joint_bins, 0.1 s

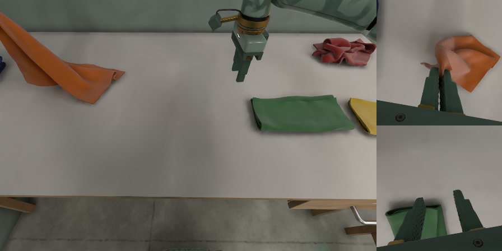R joints 113 24 -97 72 -116 108 98, 619 -147 911, -1 0 -100, 100 9 -1, 41. L joints 122 50 -82 52 121 -115 44, 658 489 1073, 34 3 -94, 9 -100 0, 4. Torso joints 205. Base. Head 0 54. Camera 200 0 1227, 58 0 -81, 0 -100 0

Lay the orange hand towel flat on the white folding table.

128 128 128 128 128 128 128 95 128 128 128 130 128 128 130 4 128 128 130 128 128 128
